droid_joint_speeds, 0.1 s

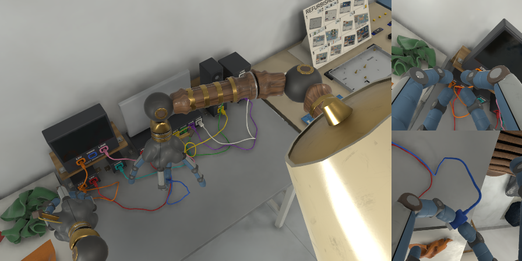R joints 23 83 -89 96 -80 86 110, 604 63 218, -24 18 -95, -75 59 30, 13, tips 0 -17 163, 116 0 177, 0 16 162, -116 0 177. L joints 87 44 -94 132 9 -65 -150, 718 358 248, 90 6 -43, 43 -17 89, 25, tips 0 23 178, 22 0 179, 0 -22 179, -22 0 179. Torso joints 357. Base. Camera 86 239 1184, 52 -30 -80, -56 -83 -5

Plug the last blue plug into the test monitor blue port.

[0.26, -0.20, 0.12, -0.05, 0.18, -0.29, 0.54, 1.00, 0.000, 0.000, 0.000, 0.000, 0.000, 0.000, 0.000, 0.000, 0.000, 0.000, 0.000, 0.000, -0.10, -0.04, -0.04, 0.09, -0.02, -0.09, 0.09, 0.87, 0.000, 0.000, 0.000, 0.000, 0.000, 0.000, 0.000, 0.000, 0.000, 0.000, 0.000, 0.000, 0.000, 0.000, 0.000, 0.00]
